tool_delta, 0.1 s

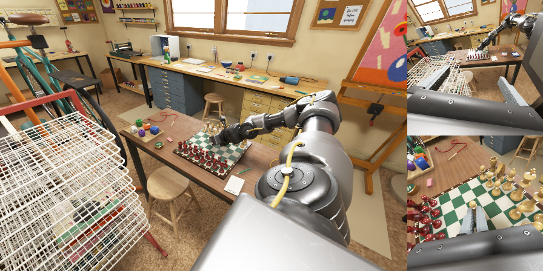R 46 557 722, -45 64 63, 81 0 58, 7. L -317 187 19, 43 33 84, 75 39 -54, 110. Camera 604, 0 59 81, 100 0 0

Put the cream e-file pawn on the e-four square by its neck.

R486506498500500500497 L500500500
